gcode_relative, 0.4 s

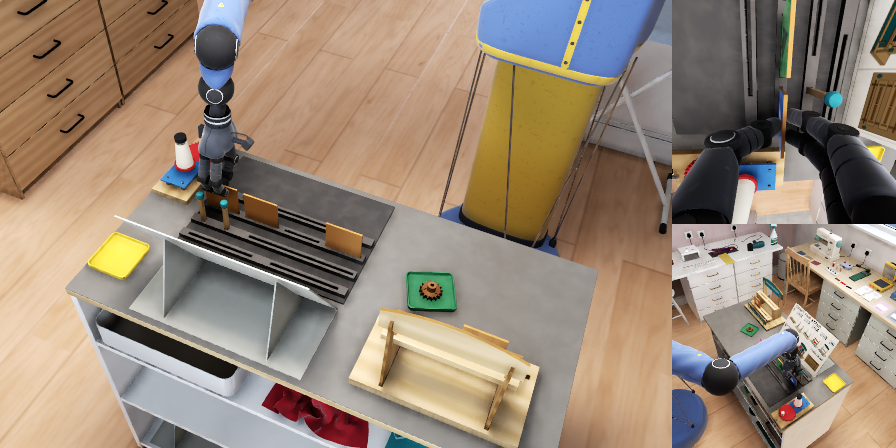R 782 -591 950, 12 1 -99, 99 4 12, 2, tips 0 -14 177, 15 10 179, -15 11 179. Base. Camera 1704 129 2095, -61 -27 -74, -44 90 3

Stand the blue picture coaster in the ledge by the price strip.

G91 G1 X0.4 Y1.0 Z41.9 A0.0 B0.0 C0.0 S0.3
M100 (thumb) 0.0 1.8 -0.4
M100 (index) 0.0 -1.1 -0.4
M100 (middle) 0.0 -1.0 -1.0
